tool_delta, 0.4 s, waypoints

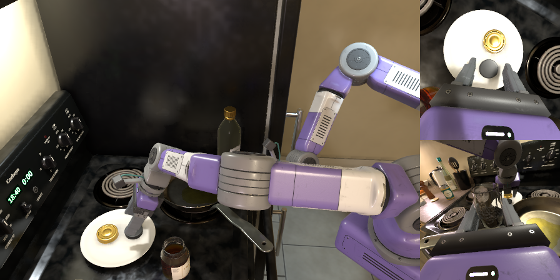R 37 624 668, -93 9 -35, -35 0 94, 50. L -219 730 659, -49 87 -9, -18 0 98, 60. Camera 786, 0 58 82, 100 1 0

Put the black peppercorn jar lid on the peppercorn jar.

R501500500500500500490 L486499528500500500460
